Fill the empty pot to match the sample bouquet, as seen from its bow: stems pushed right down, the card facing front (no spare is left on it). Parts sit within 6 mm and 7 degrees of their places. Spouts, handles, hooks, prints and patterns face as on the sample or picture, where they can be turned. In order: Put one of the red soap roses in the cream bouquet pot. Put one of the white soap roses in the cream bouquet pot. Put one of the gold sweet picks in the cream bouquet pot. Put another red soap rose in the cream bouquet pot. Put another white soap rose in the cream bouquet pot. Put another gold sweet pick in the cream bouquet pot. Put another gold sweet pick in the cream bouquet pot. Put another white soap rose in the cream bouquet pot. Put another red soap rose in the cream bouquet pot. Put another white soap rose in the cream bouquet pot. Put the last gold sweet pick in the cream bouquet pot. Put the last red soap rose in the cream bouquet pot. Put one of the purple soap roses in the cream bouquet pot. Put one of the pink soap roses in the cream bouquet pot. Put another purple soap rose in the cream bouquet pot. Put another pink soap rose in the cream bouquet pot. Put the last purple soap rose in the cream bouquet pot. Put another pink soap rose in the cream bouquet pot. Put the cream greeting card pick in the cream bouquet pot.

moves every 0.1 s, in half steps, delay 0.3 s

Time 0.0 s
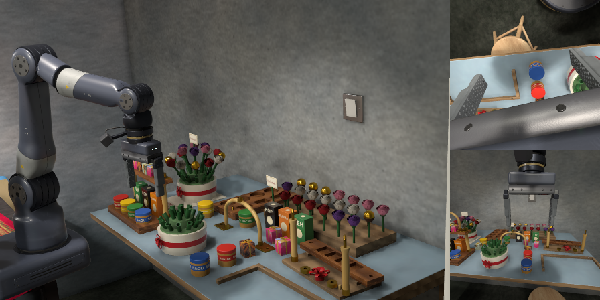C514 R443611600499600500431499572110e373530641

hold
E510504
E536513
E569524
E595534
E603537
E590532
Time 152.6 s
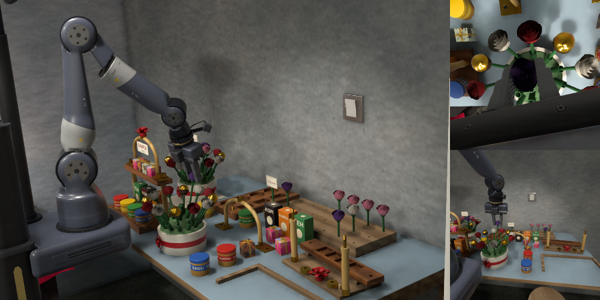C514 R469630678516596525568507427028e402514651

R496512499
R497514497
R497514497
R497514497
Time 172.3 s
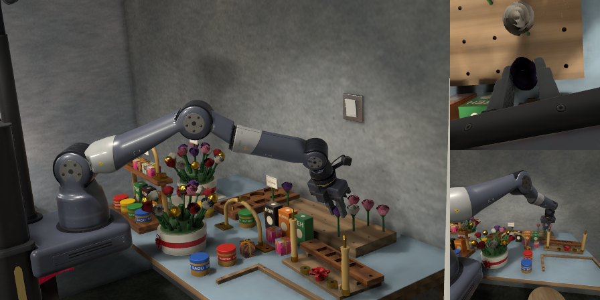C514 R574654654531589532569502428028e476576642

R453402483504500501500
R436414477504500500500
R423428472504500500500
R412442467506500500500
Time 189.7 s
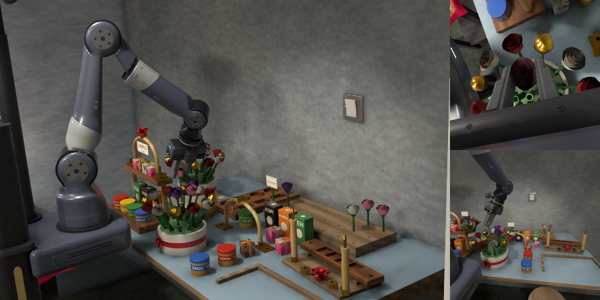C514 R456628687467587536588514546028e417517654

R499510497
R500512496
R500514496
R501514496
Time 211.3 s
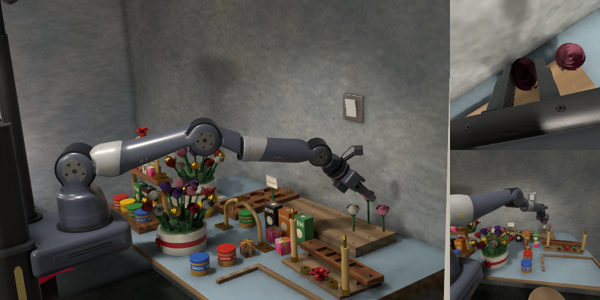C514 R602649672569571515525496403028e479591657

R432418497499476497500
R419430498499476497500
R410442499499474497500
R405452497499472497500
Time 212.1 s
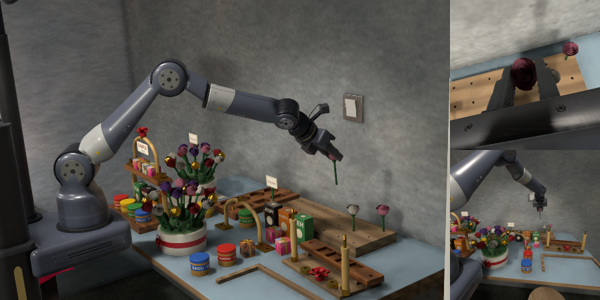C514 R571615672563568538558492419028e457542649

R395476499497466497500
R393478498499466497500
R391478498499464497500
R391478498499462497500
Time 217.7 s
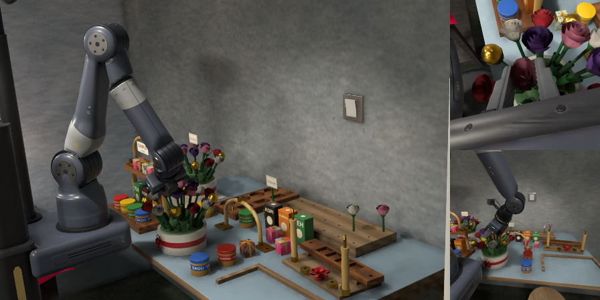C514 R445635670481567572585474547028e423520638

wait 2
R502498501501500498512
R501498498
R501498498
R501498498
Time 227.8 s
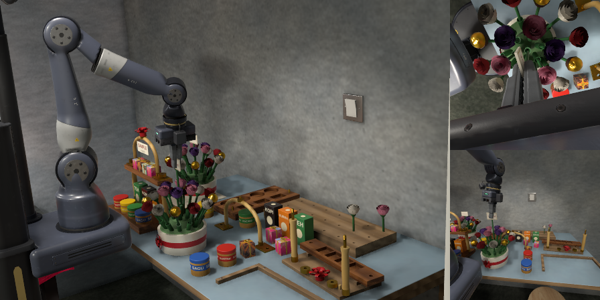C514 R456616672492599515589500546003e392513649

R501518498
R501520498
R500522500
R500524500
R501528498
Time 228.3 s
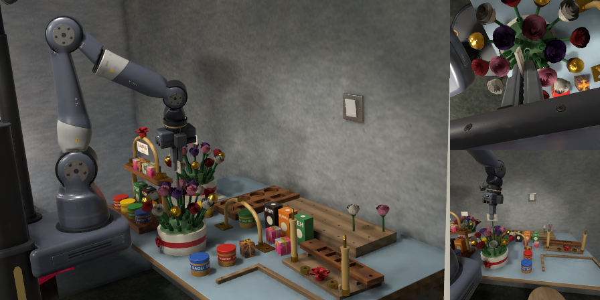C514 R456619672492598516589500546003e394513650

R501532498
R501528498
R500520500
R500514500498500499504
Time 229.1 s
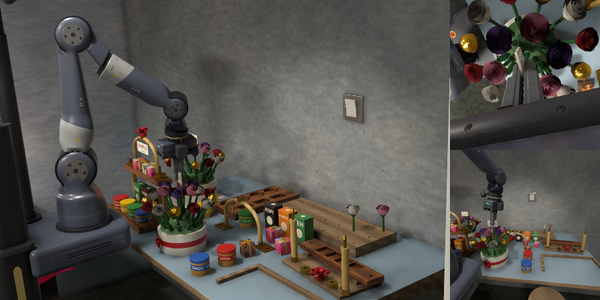C514 R456626672491598516589500546003e399513651

R501512498500500500516
hold
R500500500
hold
R501496498
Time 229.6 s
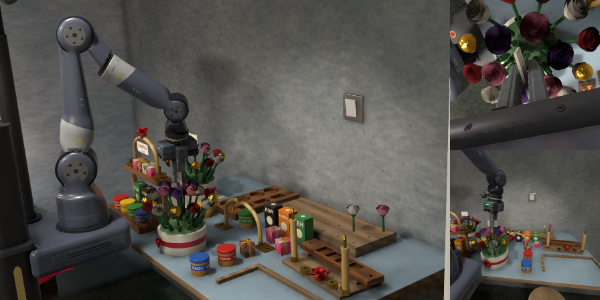C514 R456628672491598516589500545016e400514651

R501494498
R501486498
R501474496500500500540
R502454494500500500540
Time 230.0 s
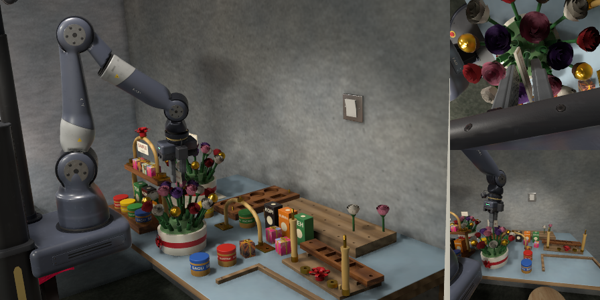C514 R456627672491598516589500545019e400514651

R504434491500500500540
R504422491500500500540
R506418491500500500540
R505424493500500500540
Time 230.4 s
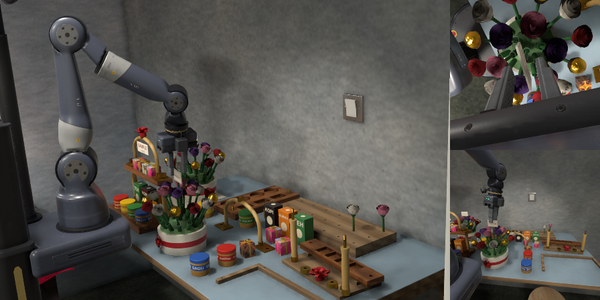C514 R457619671492598516589500546035e396513650

R502438494500500500540
R501456496500500500537
R501474498
R501488498
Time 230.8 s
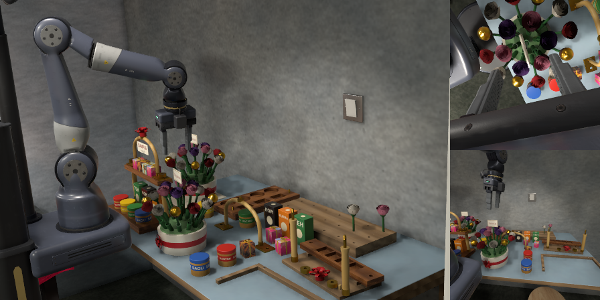C514 R458602669492598516589500545067e386513648

hold
hold
hold
hold
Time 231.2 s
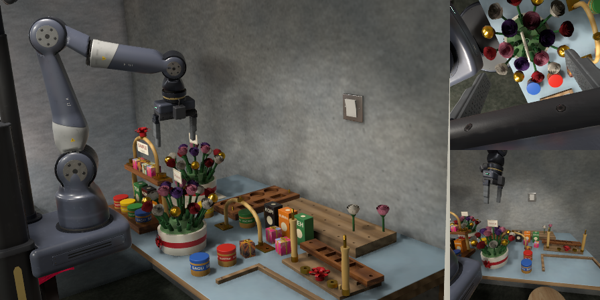C514 R458597669492598516589500545100e383513648

hold
hold
hold
hold
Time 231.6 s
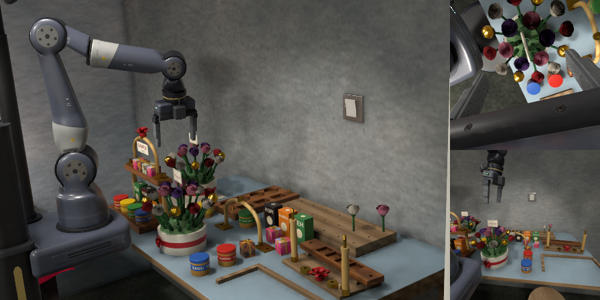C514 R458597669492598516589500545100e384513648

hold
hold
hold
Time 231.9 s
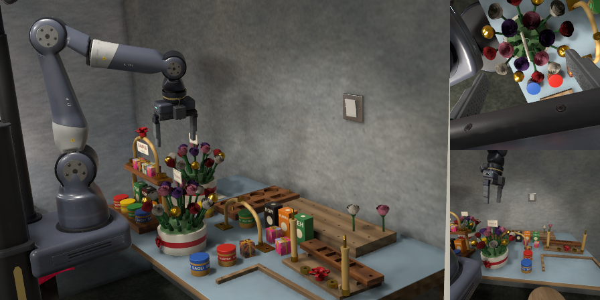C514 R458597669492598516589500545100e384513648

R500500500
done
